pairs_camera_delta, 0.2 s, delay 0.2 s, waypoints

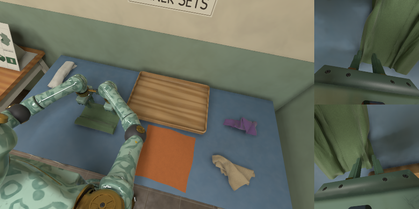R -256 36 967, -4 53 84, 24 -81 53, 31. L -412 -4 982, -4 52 86, -23 83 -51, 30. Base. Camera 874, 5 -53 -85

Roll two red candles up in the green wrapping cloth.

R: position x=+0 y=+2 z=+3 rotation rx=-0.2 ry=-0.3 rz=+0.2 grip=+1 | L: position x=+0 y=+1 z=+2 rotation rx=-0.7 ry=-0.4 rz=+0.1 | base forward=+0 left=+1 turn_left=+0.0
